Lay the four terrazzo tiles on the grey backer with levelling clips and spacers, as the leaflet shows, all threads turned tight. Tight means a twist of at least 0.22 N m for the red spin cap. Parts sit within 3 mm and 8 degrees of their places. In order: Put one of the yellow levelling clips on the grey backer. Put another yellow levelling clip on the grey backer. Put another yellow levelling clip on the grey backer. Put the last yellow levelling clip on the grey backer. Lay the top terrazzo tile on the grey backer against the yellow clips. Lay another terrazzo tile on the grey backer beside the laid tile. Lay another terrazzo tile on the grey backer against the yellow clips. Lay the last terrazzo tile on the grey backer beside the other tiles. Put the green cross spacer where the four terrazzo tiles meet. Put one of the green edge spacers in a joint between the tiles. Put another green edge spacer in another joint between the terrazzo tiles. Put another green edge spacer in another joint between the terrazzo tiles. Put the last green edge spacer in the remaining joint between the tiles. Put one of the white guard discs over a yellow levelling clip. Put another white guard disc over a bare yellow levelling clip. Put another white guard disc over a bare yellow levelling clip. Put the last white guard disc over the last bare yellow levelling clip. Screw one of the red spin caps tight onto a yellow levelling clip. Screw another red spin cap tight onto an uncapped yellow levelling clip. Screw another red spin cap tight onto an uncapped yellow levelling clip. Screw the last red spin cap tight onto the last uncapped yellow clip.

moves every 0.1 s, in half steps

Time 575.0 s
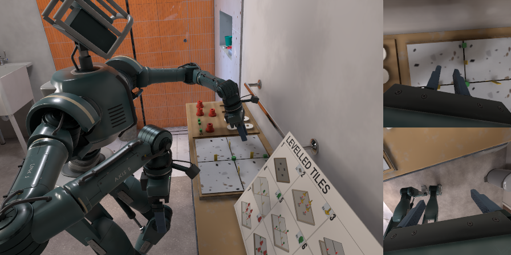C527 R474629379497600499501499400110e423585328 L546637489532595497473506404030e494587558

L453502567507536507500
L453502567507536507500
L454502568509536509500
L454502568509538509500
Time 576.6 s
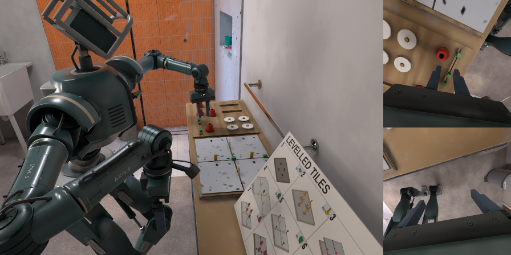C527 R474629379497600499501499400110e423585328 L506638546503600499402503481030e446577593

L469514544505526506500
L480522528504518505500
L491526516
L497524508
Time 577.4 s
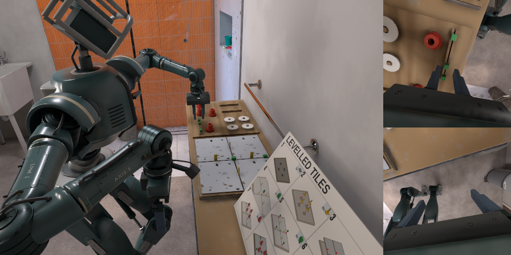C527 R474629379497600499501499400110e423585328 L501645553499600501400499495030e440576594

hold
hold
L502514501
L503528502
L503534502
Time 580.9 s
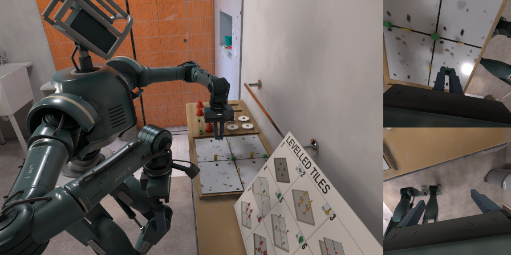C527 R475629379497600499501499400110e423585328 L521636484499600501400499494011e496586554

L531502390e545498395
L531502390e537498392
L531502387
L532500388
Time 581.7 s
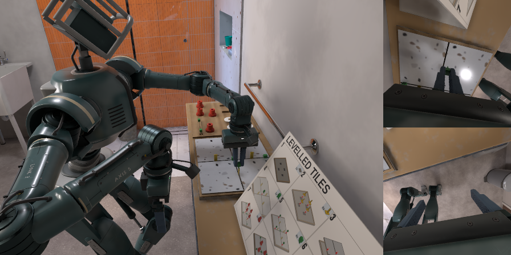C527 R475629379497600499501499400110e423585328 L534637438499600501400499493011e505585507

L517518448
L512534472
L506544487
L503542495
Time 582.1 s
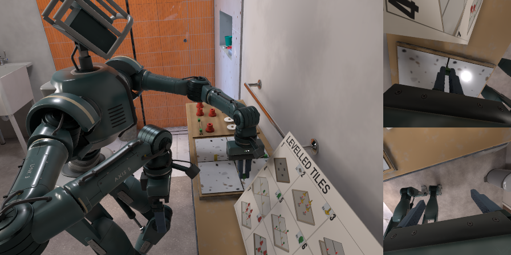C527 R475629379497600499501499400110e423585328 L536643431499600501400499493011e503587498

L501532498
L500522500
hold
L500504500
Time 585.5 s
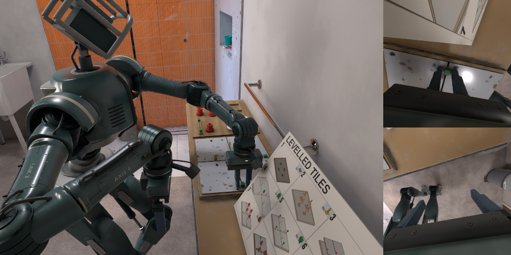C527 R474629379497600499501499400110e423585328 L535651431500600501400500495024e502591498

hold
L500486500
L500468500500500500506
L498446506
L494434515
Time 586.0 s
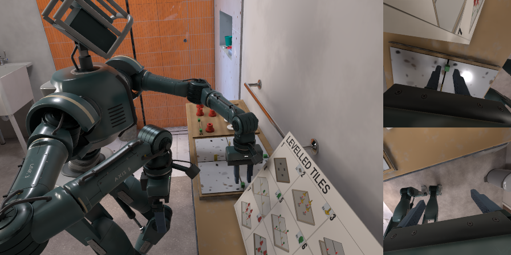C527 R474629379497600499501499400110e423585328 L535645432500600501400500494030e503588499

L488444541
L482468571
L477488596e510500607
L473498608e503502614
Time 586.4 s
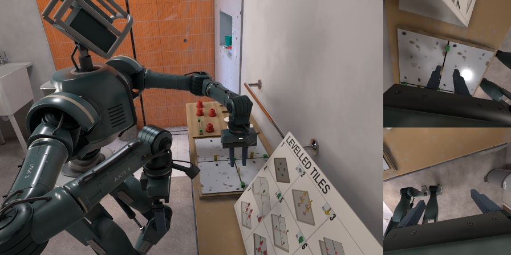C527 R475629379497600499501499400110e423584328 L532637445500600500400500494030e506586515

L471502611e493500617
L471504611
L469502613
L469502613
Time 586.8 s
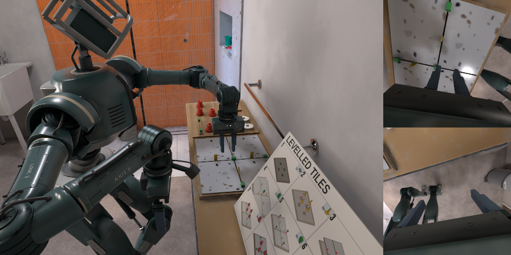C527 R474629379497600499501499400110e423585328 L526637468500600500400500494030e503586539

L469504613
L472504612
L472502612502500501500
L471502611
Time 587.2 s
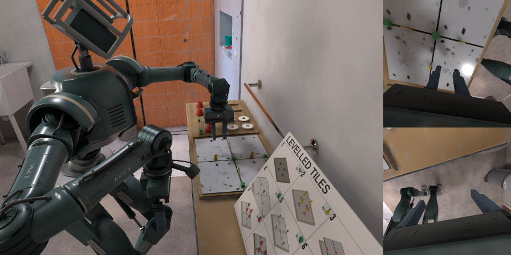C527 R475629379497600499501499400110e423585328 L520637491500600500400500494030e492586561

L471502611
L472502612e420480586
L472502612
L472500610
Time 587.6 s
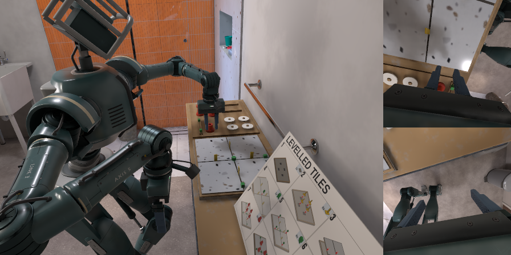C527 R474629379497600499501499400110e423585328 L514638515500600501400500494030e476583579

L471500611502500501500
L473502611
L473502611
L472500612
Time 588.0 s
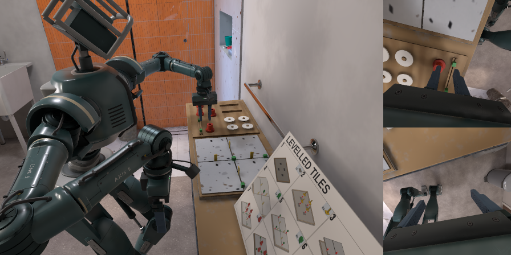C527 R475629379497600499501499400110e423585328 L508638538499600501400499495030e455579591

L473500608
L473502601503500500500
L480506581
L485512556
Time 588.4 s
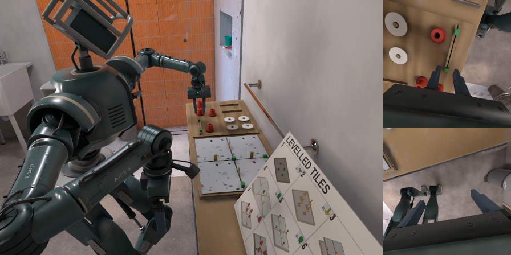C527 R474629379497600499501499400110e423585328 L502638558499600501400499495030e438575595

L491520533
L496526517
L500524507
L500518503
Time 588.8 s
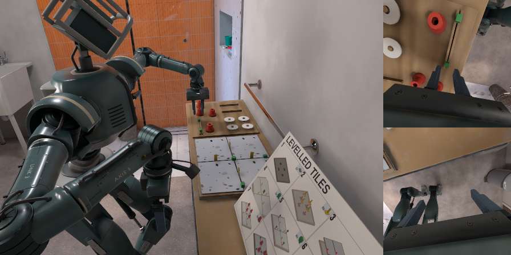C527 R474629379497600499501499400110e423585328 L501643563499600502400499495030e435574595

hold
hold
L501500498
hold
hold
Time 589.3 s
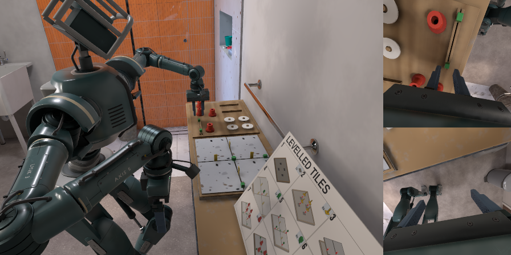C527 R475629379497600499501499400110e423585328 L501644563499600502400499495030e436574595

L501516498
L501532498
L501538498
L500532500
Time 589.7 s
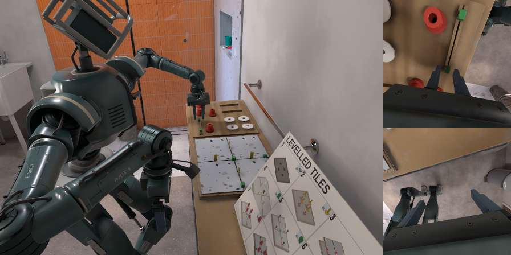C527 R475629379497600499501499400110e423585328 L501650563499600502400499495030e437575595

L498520499
L500512500
hold
hold
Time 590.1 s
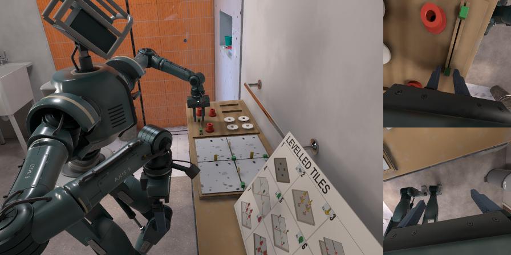C527 R474629379497600499501499400110e423585328 L501652563499600502400499495030e438575595

hold
L500500500500500500470
hold
hold
hold
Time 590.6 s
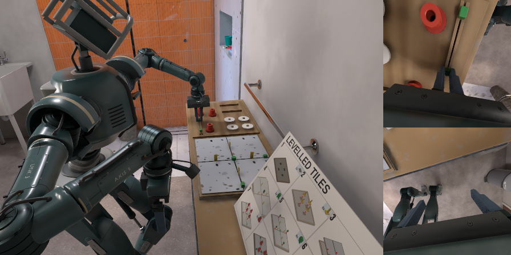C527 R474629379497600499501499400110e423585328 L501652563499600502400499495011e438575595

hold
hold
L500490500
L500470500
L500448497
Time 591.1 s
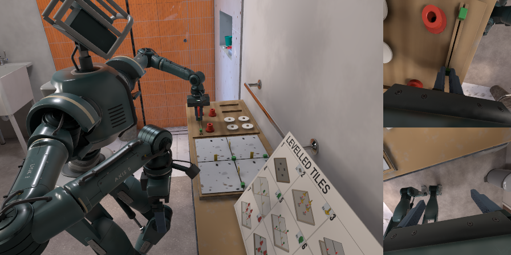C527 R475629379497600499501499400110e423585328 L501650563499600502400499495011e437575595

L499428492
L498430479500492500500
L499452460500480500500
L500476441499470502500
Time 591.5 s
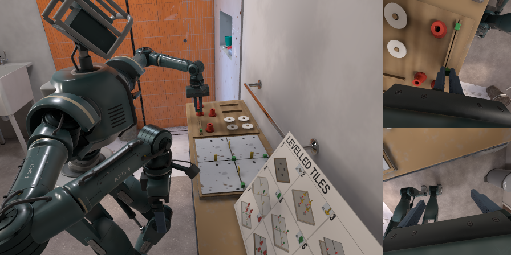C527 R474629379497600499501499400110e423585328 L501637558500600502401500488011e437574595

L502492428497464500500
L502500421498460499500
L500502417500460500500
L500502417499460502500
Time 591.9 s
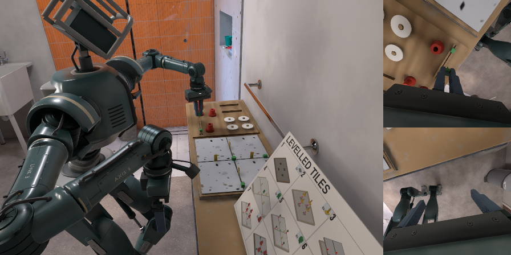C527 R474629379497600499501499400110e423585328 L501636542499600502408500461011e447578593

L502502418499460502500e567514481
L500502417498458499500e570508473
L500500417498460499500
L500500417500460500500
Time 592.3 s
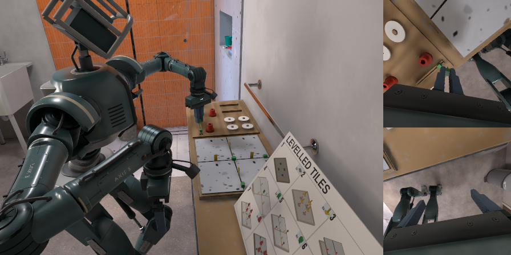C527 R474629379497600499501499400110e423585328 L502636525500600502423501437011e461580588

L500500417499458502500
L502502418499458502500
L502502418500460500500
L500502417500460500500
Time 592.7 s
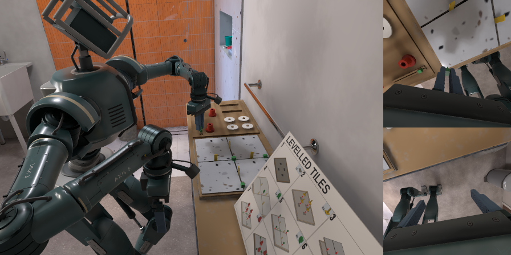C527 R474629379497600499501499400110e423585328 L502636508499600502444501417011e477584578

L500500417498460499500
L500500417498460499500
L500500420500460500500e557506430
L500502420499458502500
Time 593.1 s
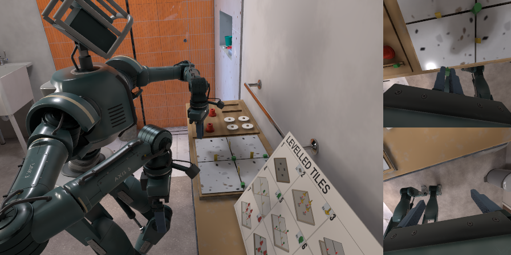C527 R474629379497600499501499400110e423584328 L502636491499600502470502405011e490587564

L502500418500458500500
L501504422498460499500
L501506430498464499500
L501518447500472500500
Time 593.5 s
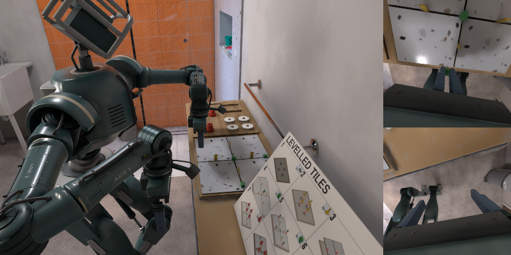C527 R474629379497600499501499400110e423584328 L502637474499600501499501400011e499589548

L500534468500484500500
L500544486
L499542494
L500532497
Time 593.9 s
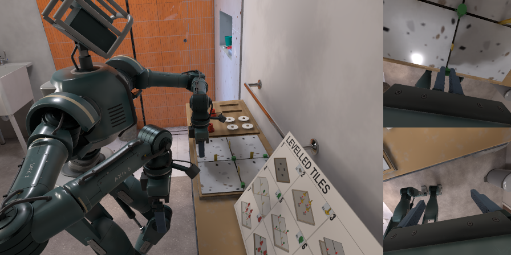C527 R474629379497600499501499400110e423584328 L502645470499600502506502400011e500593544

L500520500
L500510500
hold
hold
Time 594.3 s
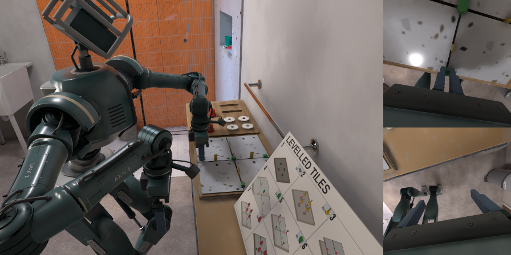C527 R474629379497600499501499400110e423584328 L502648470499600501505501400011e499595544

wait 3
L502502501
L505504503
L505506503
hold
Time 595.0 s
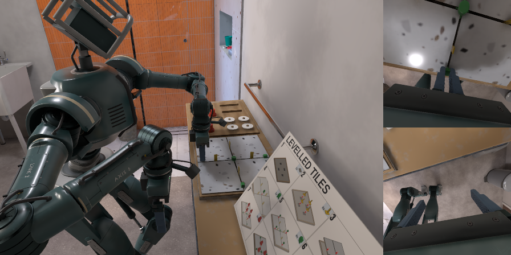C527 R474629379497600499501499400110e423584328 L503649470499600501505501400011e499595544

L501504498
L501506498
L500508500
L500510500
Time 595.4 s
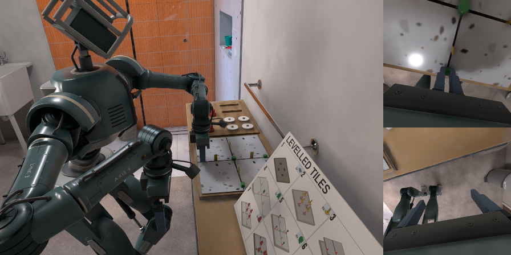C527 R474629379497600499501499400110e423584328 L503650470499600501505501400011e499595544

L500510500
L500510500
L500508500
hold
L500500500
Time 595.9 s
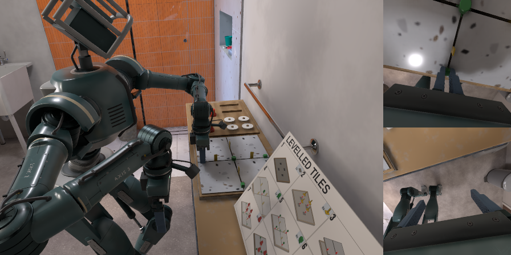C527 R474629379497600499501499400110e423584328 L503651470499600501506501400011e499596544

hold
hold
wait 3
L500500500500500500513
hold
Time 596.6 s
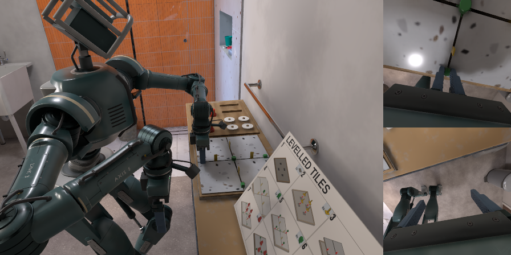C527 R474629379497600499501499400110e423584328 L503651470499600501505501400019e499596544

hold
hold
hold
L500488500
L500470500
